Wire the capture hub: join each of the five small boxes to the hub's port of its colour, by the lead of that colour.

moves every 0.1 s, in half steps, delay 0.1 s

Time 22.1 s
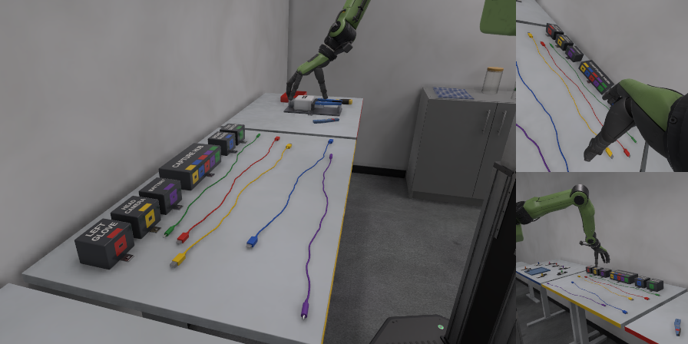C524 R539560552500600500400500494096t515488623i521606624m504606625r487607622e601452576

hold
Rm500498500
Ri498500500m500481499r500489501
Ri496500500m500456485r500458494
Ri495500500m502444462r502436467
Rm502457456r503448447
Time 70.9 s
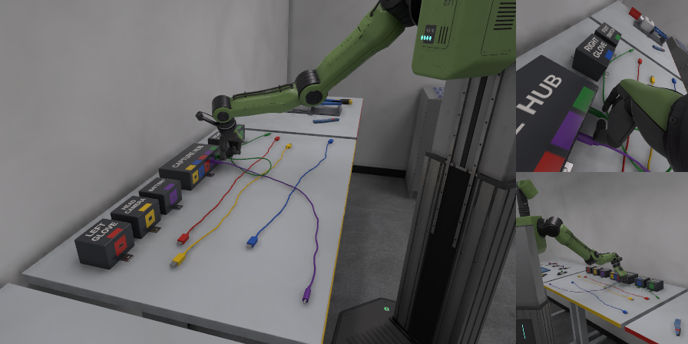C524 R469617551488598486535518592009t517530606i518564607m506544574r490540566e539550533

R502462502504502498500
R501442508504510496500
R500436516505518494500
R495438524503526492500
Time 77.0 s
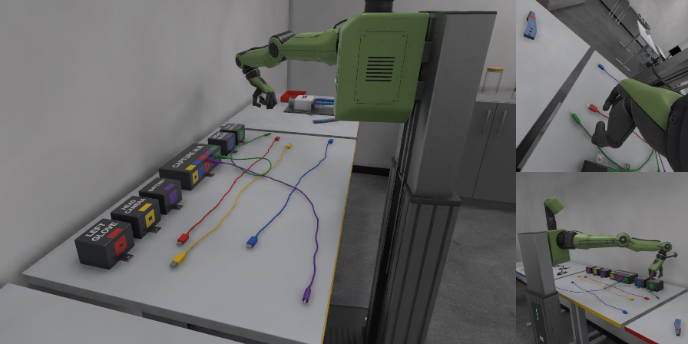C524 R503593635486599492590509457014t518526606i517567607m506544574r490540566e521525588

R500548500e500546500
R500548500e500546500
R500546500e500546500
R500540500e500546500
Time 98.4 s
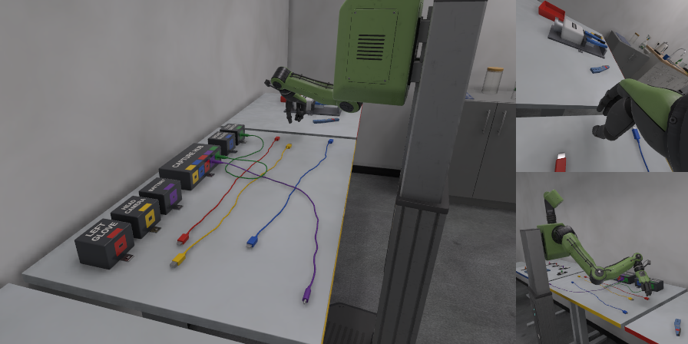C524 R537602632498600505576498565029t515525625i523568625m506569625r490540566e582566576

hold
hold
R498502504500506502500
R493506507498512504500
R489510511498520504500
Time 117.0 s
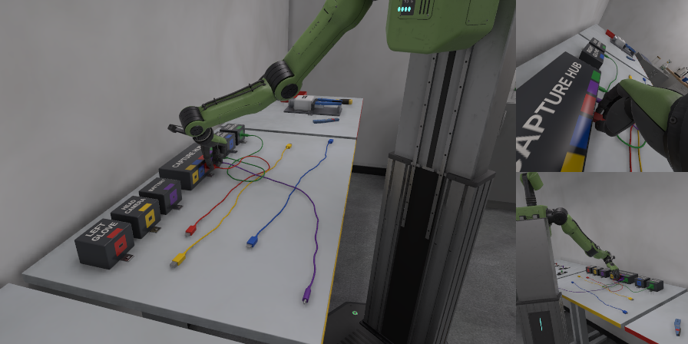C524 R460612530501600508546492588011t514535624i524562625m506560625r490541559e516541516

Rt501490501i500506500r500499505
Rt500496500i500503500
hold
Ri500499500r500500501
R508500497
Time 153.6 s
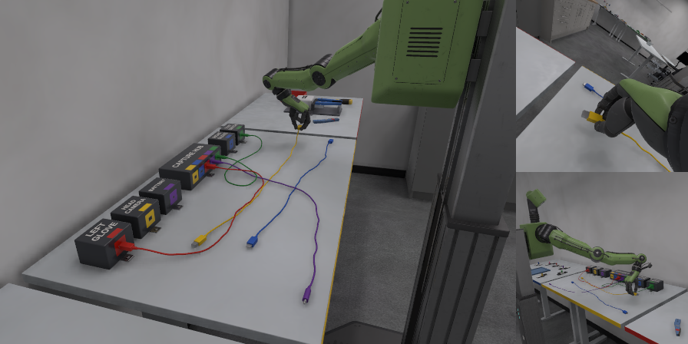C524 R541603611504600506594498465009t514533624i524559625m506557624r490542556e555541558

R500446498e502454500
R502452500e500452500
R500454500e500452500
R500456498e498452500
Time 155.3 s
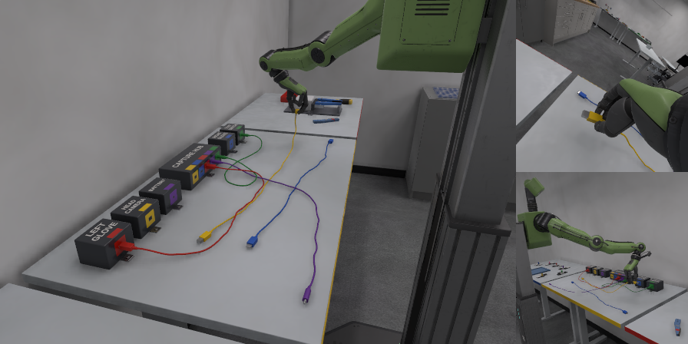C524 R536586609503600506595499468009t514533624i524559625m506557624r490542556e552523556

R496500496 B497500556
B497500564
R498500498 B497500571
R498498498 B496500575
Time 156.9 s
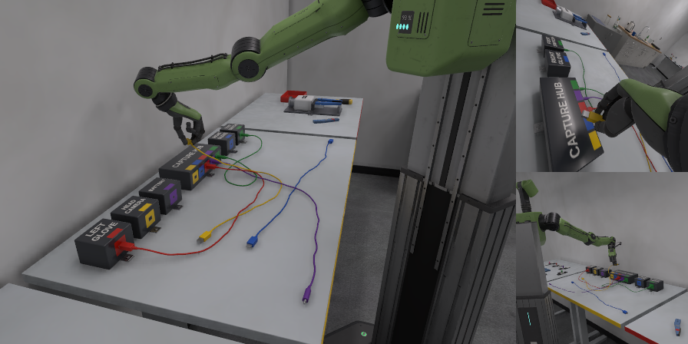C524 R442586517498600507589498546009t514534624i524559625m506557624r490542556e491523493

B499500523
R500500502 B499500512
R500500504
hold
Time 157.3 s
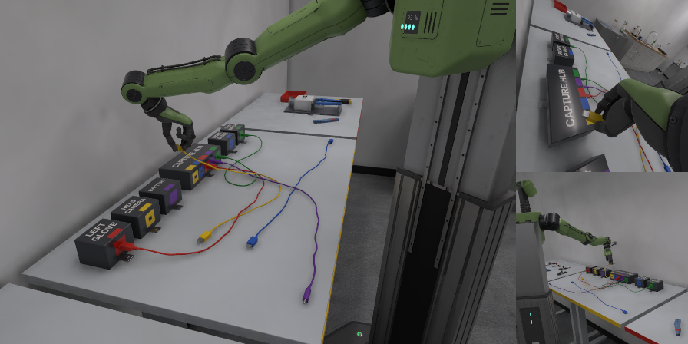C524 R438586505498600507585498552009t514534624i524559625m506557624r490542556e488523485

hold
hold
hold
hold
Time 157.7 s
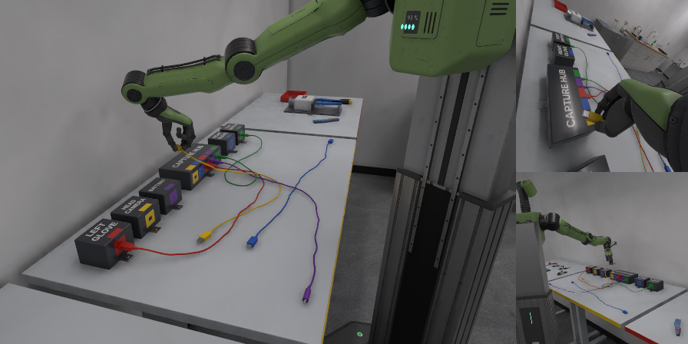C524 R438586506498600506585499552009t514534624i524559625m506557624r490542556e488523485

R500506502502496502500
R500512504503492506500
R502518502507486509500
R504522502509482511500
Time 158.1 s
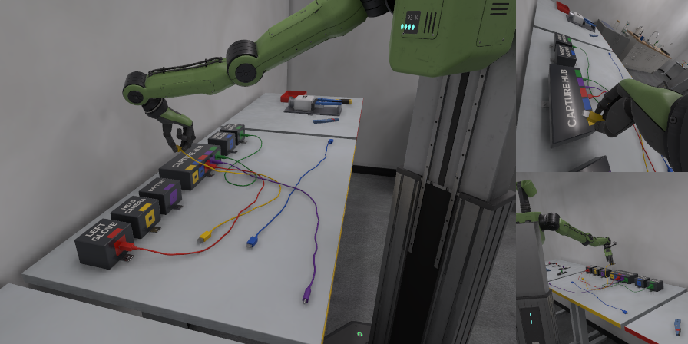C524 R438588507496600508584499554009t514534624i524559625m506557624r490542556e490525486

R512528499509476513500
R518532498509472513500
R531534493507470511500
R541534490507470509500
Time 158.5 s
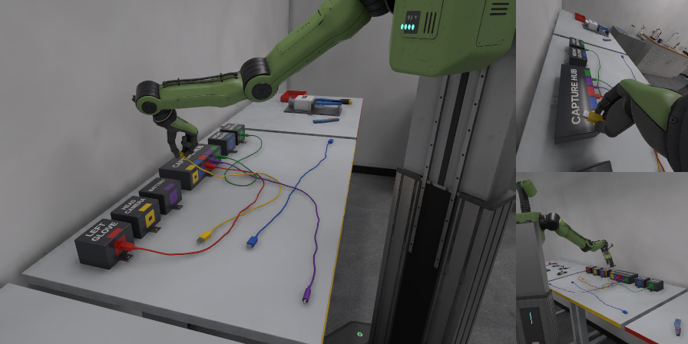C524 R440593507486598512574502567009t514534624i524559625m506557624r490542556e500537491

R558536488506468505500
R570542489502468498500
R571548496502472486500
R562552503498478478500
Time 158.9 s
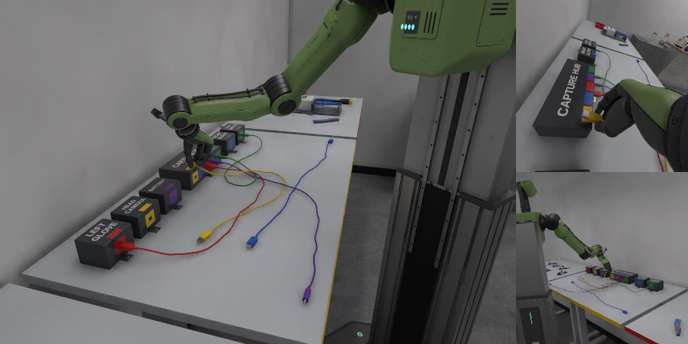C524 R451601505480597512557502582009t514534624i524559625m506557624r490542556e516548499

R542548507499488476500
R519538508498494480500
R501524506498500486500
R495516506497502492500
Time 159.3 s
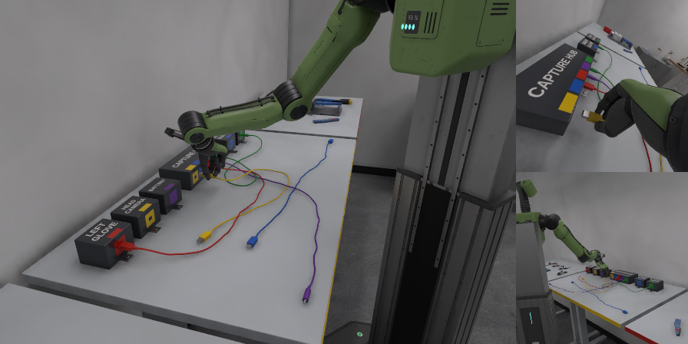C524 R460610506493599509547495588009t514534624i524559625m506557624r490542556e521552500

R492506503498502496500
hold
R496498500
hold
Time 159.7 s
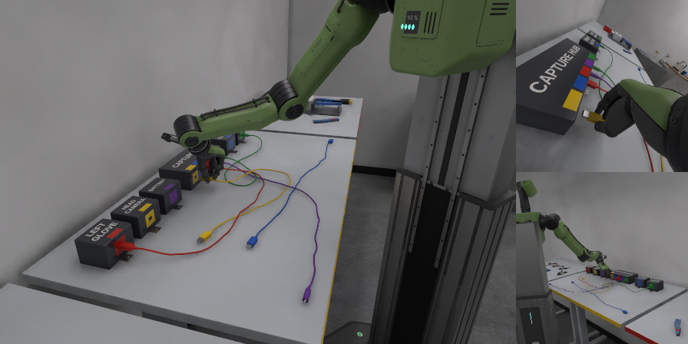C524 R459612507498600508548494588009t514534624i524559625m506557624r490542556e518551498

hold
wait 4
R496500502500502498500
R490500503498502496500
R485498504498502496500
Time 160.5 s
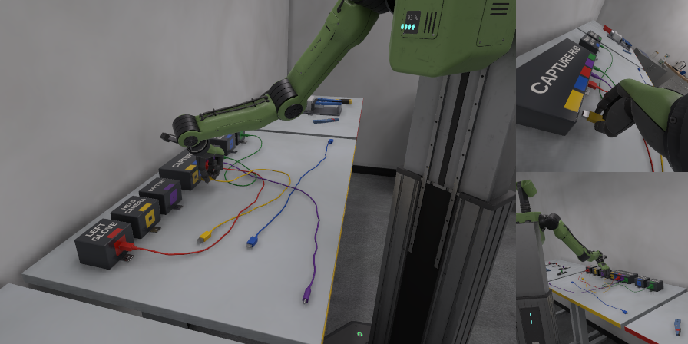C524 R459612507499600508549494587009t514534624i524559625m506557624r490542556e517550498

R487498505
R492500503500502500500
R494500501
R492498501
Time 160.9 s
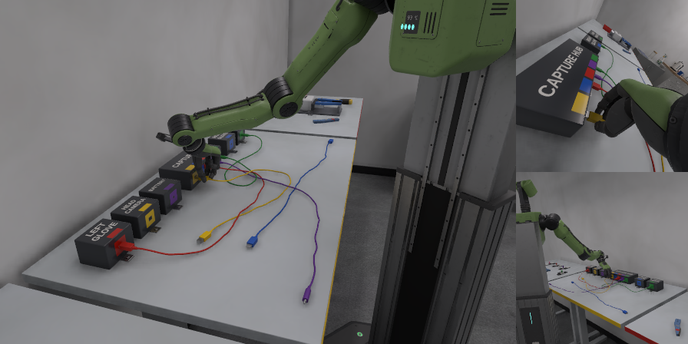C524 R456612508500600507550494587009t514534624i524559625m506557624r490542556e514549496

R492498503498500500500
R490498503
R490498501
hold
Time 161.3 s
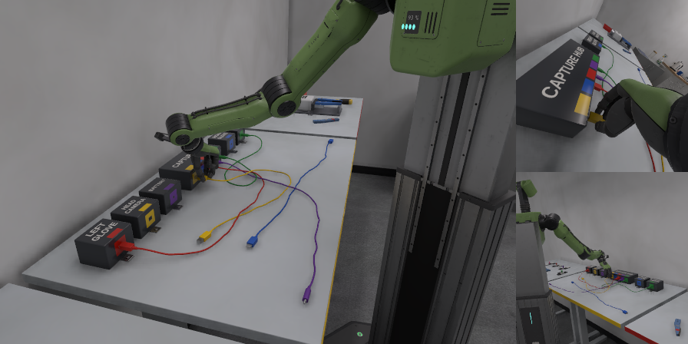C524 R455612508501600506550494587009t513534624i524559625m506557624r490542556e513548495

hold
R488498501t504520493i497488496m500491496r500501499
R486498502
R486498502
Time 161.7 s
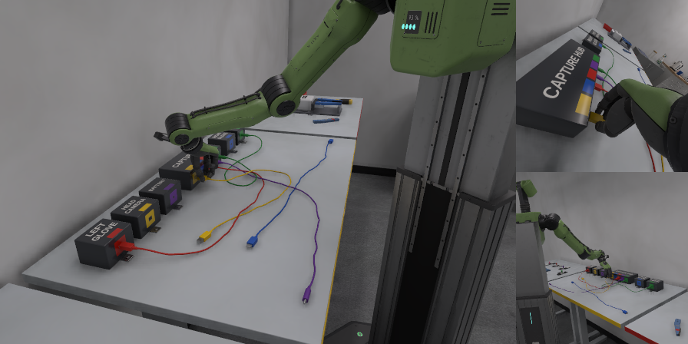C524 R455612508501600506550494586009t513534624i524559626m506557625r490543556e512547495

hold
R492498501500500502500
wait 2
R488498501
R484498502498500502500
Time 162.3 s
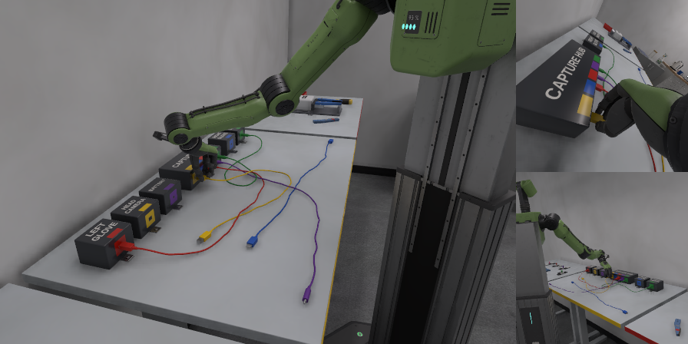C524 R454612508501600506550495586009t513534624i523559626m506557625r490543555e511547495

R477498504
R475498503498498504500
R471498505498498504500
R469498505
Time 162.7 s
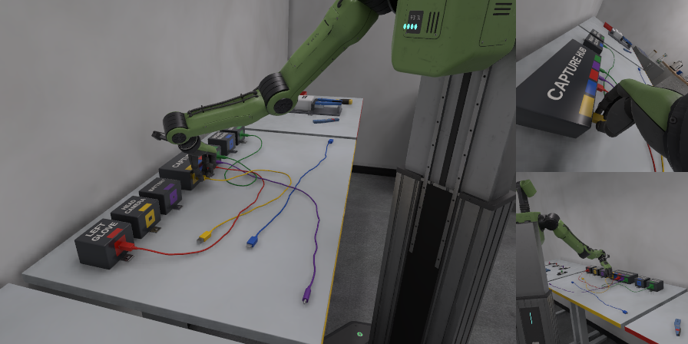C524 R454612509501600505550495586009t512535623i523560626m505558625r490543555e510546494

hold
hold
hold
hold
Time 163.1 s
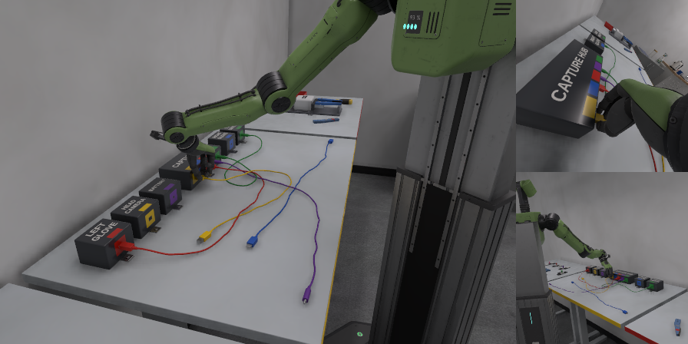C524 R452612509502600504550496586009t511536623i523560626m505559625r490543555e509545493

R477498504497498506500t506521492i498485495m500487495
R474498503
R472496503
R471496505t506521492i497484494
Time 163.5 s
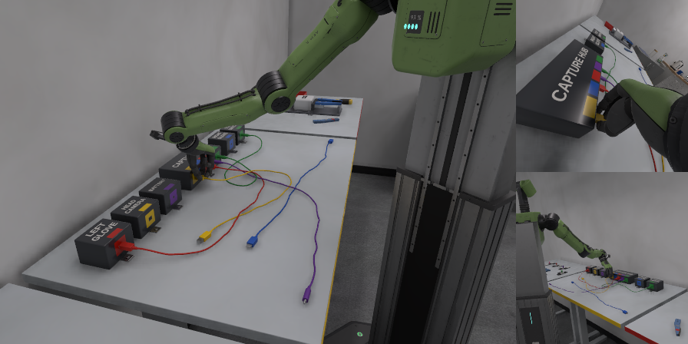C524 R452612509502600503550496586009t511536623i524560626m505559626r490543555e508545493

R471498505
hold
hold
R482498502501498506500
R494500501
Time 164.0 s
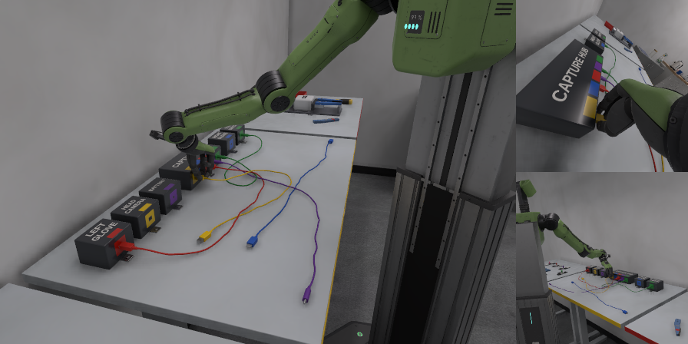C524 R452612509502600503551496586009t511536623i523560626m504559626r490543555e508544493

R502502500504498504500
R508502499
R508502499502498500500t505515495i499490496m500492496r500499503
Rt503502499i500500499m501502499r500497506
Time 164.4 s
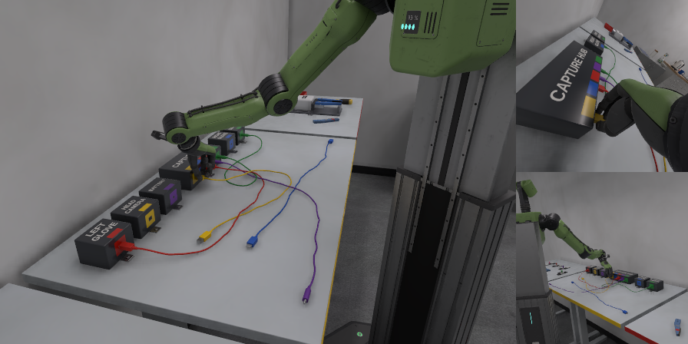C524 R453612509500600506550495587009t512535624i524559626m505558625r490543555e511547495

Rt502493500i500507499m501509500r500499507
Rt502492500i500508499m501510500r500498507
Rt501491501i499508500m500509501r500499505
Rt500495500i500503500m500503500
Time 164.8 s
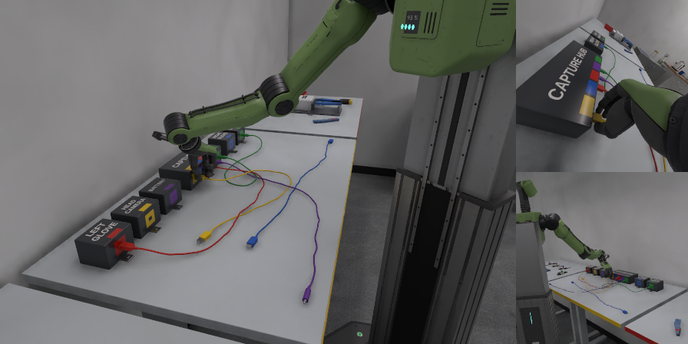C524 R454612509500600506549495587020t515530624i524564625m506565625r490541563e512547495

Rt500499500
R502500498t500501500r500500501
R509500495
R517500494502500500500
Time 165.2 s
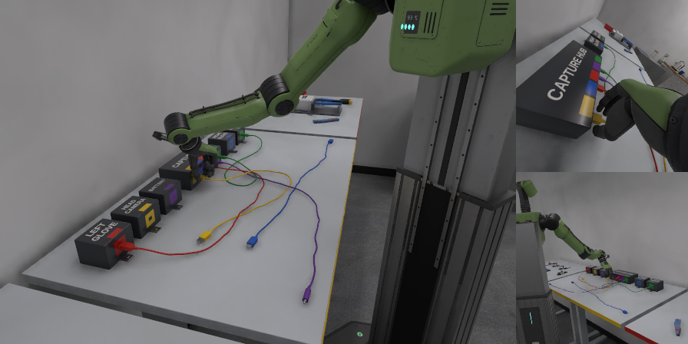C524 R454612509500600506549495587027t515526624i524568625m506568625r490540566e512547495

R519500494
R515498496502500500500
R508500497
R502500498
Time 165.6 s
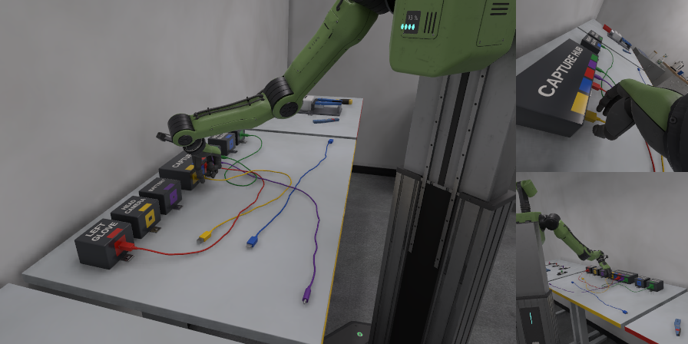C524 R457612508500600507549494587027t515526624i524568625m506568625r490540566e515549496

hold
hold
R502492500502498502500t500499500i500501500m500501500
R502482500502496504500
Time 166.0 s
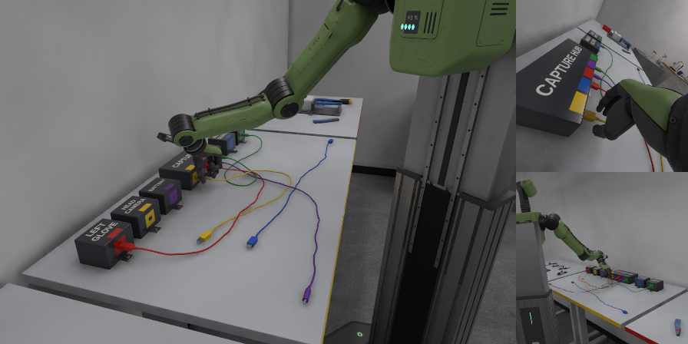C524 R457612508500600507549494587027t515526624i524568625m506568625r490540566e515549496

R504474500503492508500
R504468500503490510500t500499500
R506466499502486514500
R511468495502484516500
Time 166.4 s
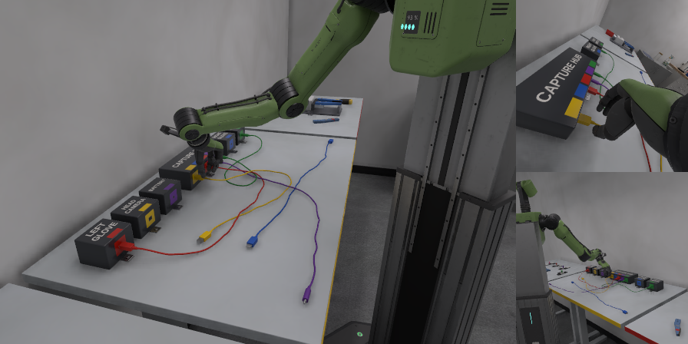C524 R458607508493599509544495589029t515525624i524568625m506569625r490540566e519550501

R517484490501486512500
R520500486498492504500
R513508487498496500500
hold
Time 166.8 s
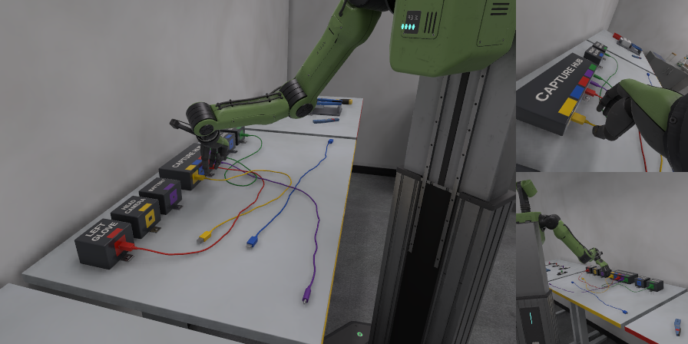C524 R461604506486599508537497593029t515525624i524568625m506569625r490540566e525552506

hold
hold
hold
B500500493
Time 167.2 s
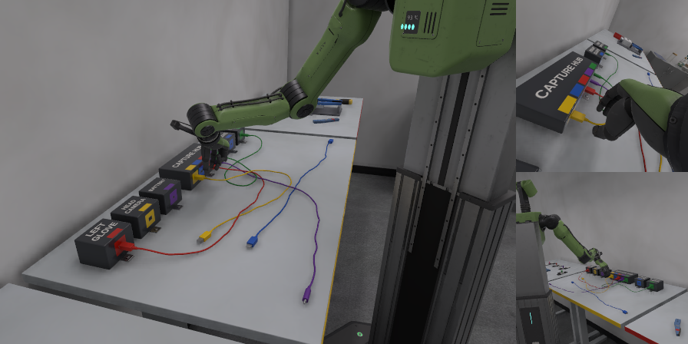C524 R461604505486599508537498593029t515525624i524568625m506569625r490540566e526552506

B500500482
B500500466
R502500502 B500500453
R502500504 B501500442
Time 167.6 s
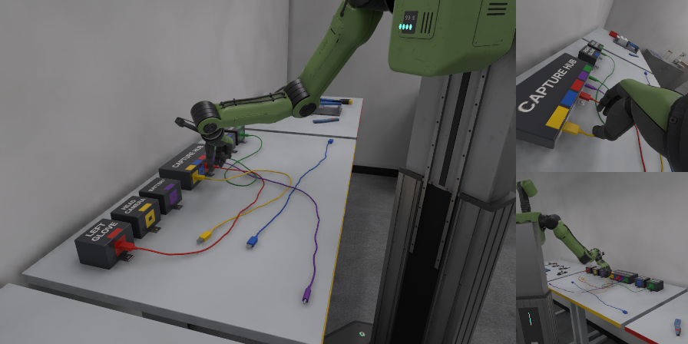C524 R465604514486599509543497590029t515525624i524568625m506569625r490540566e529552509

B501500434
B501500427
B500500422
R502500500 B500500420
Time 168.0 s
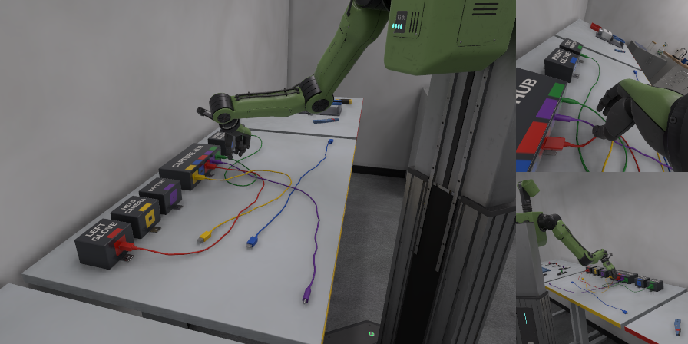C524 R480604539489599512559497581029t515525624i524568625m506569625r490540566e541552521

B500500421
B501500425
B501500432
B501500440
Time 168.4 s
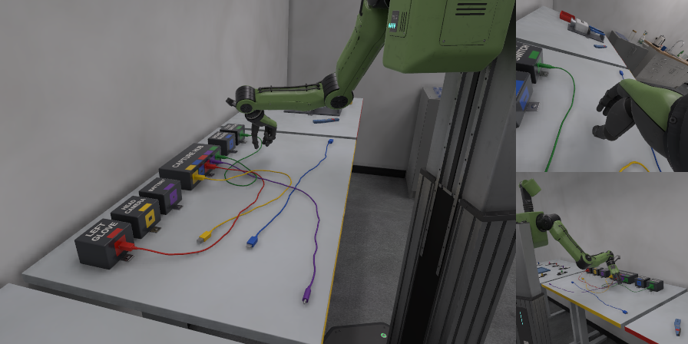C524 R503605563491599514575497566029t515525624i524568625m506569625r490540566e559552533

B500500450
B500500462
R500498498 B500500476
B500500489
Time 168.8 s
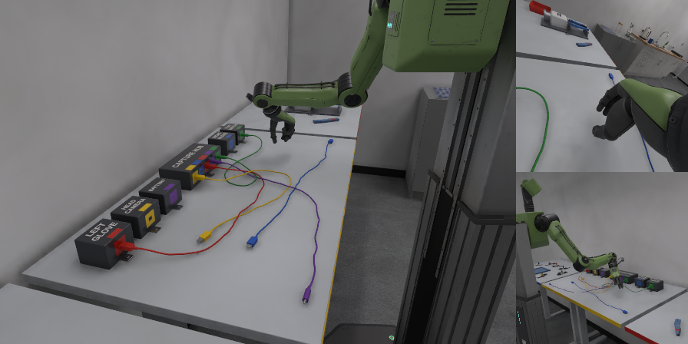C524 R519605575493599515584497555029t515525624i524568625m506569625r490540566e572552538

R496498498 B502500492
B505500483
R500500500 B508500469
R502502502 B511500455
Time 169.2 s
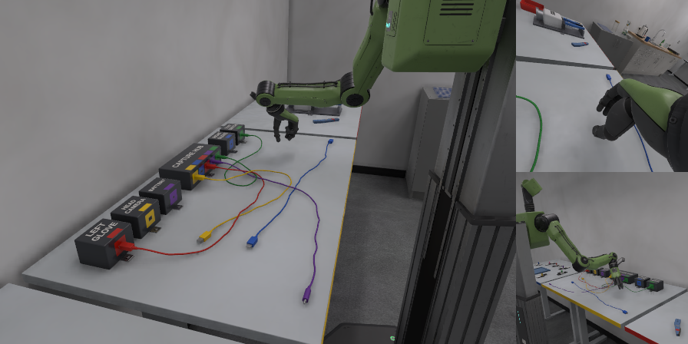C524 R523604578494599515586497551029t515525624i524568625m506569625r490540566e574552539

B514499443
B517499433
R500500500 B519499427
B520499424
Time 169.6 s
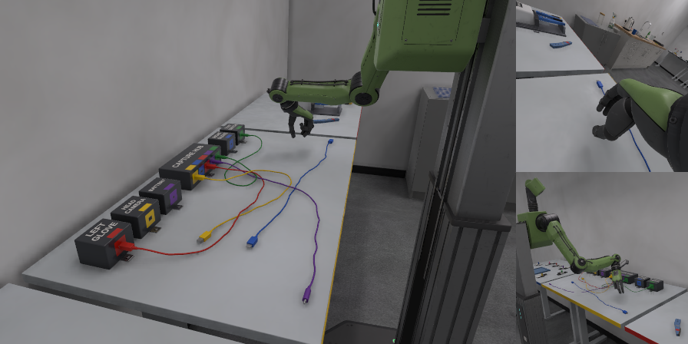C524 R540604590497599516593497536029t515525624i524568625m506569625r490540566e583552542

B520499420
R502500500 B520498419
B520498421
B518499428
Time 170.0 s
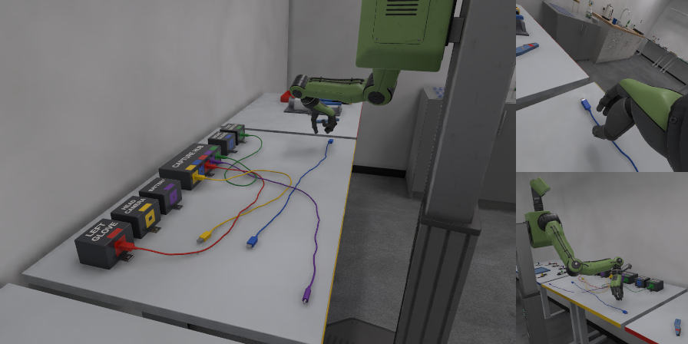C524 R566605601500599516599497514029t515525624i524568625m506569625r490540566e597552545

B516499437
B514499445
B512499455
R500498500 B508499469
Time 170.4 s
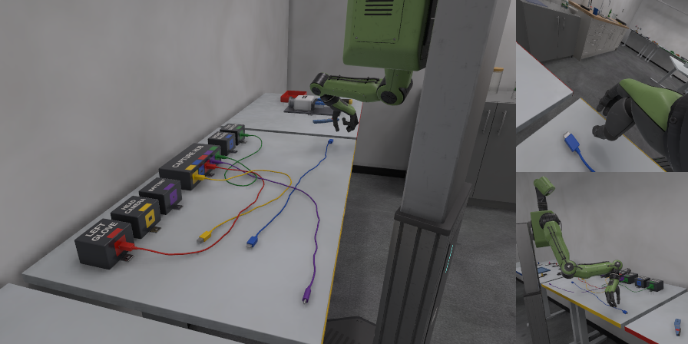C524 R587605605503599516600497497029t515525624i524568625m506569625r490540566e608552544

B504500483
R498498500
R498498498
hold
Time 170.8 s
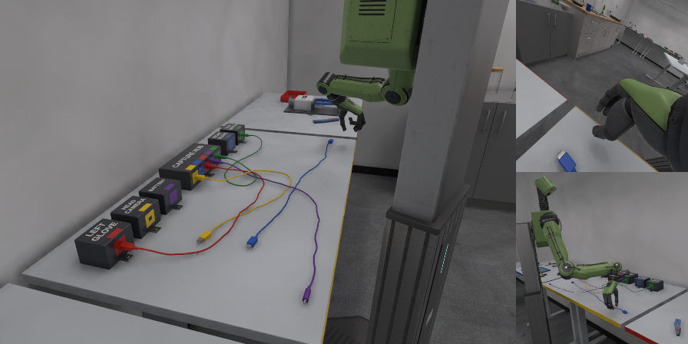C524 R592604606504599516600497492029t515525624i524568625m506569625r490540566e612552544

hold
hold
R494504503500506500500
R487506507498512502500
